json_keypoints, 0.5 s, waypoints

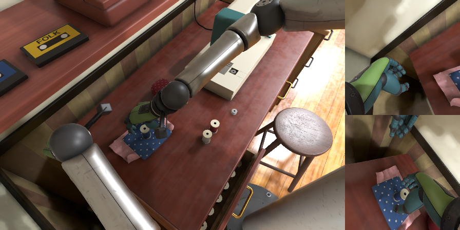R 583 38 41, 0 0 -100, 95 30 0, 66, tips 15 6 125, 21 87 126, 4 87 126, -12 88 122, -27 90 109. L 688 206 107, 0 0 -100, -100 7 0, 27, tips 15 -26 124, 21 -68 125, 4 -68 126, -12 -67 122, -27 -70 109. Camera 335 288 648, 27 -48 -83, -89 -46 -2
{"right": {"points": [583.4, 38.0, 160.5, 542.1, 25.3, 40.5, 624.3, 51.4, 40.5], "thumb": [15.0, 5.8, 124.6], "index": [21.5, 86.8, 125.8], "middle": [3.6, 87.2, 125.9], "ring": [-12.2, 87.9, 122.0], "little": [-27.3, 89.7, 108.7]}, "left": {"points": [688.4, 205.7, 227.0, 664.8, 207.7, 107.1, 711.4, 204.3, 107.0], "thumb": [15.3, -26.0, 124.5], "index": [20.8, -67.6, 125.3], "middle": [3.9, -67.7, 125.7], "ring": [-12.5, -67.4, 121.6], "little": [-27.4, -70.1, 109.0]}}

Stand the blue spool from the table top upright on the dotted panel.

{"right": {"points": [575.7, 31.7, 224.9, 534.1, 18.9, 105.0, 616.8, 45.2, 104.9], "thumb": [15.0, 5.9, 124.6], "index": [21.4, 87.0, 125.8], "middle": [3.6, 87.4, 125.9], "ring": [-12.1, 88.1, 122.0], "little": [-27.2, 89.7, 108.6]}, "left": {"points": [688.3, 205.8, 227.0, 664.3, 207.8, 107.1, 711.7, 204.3, 107.0], "thumb": [15.1, -25.7, 124.7], "index": [20.8, -67.8, 125.6], "middle": [3.7, -67.9, 124.9], "ring": [-12.4, -67.5, 121.5], "little": [-27.4, -70.2, 109.0]}}
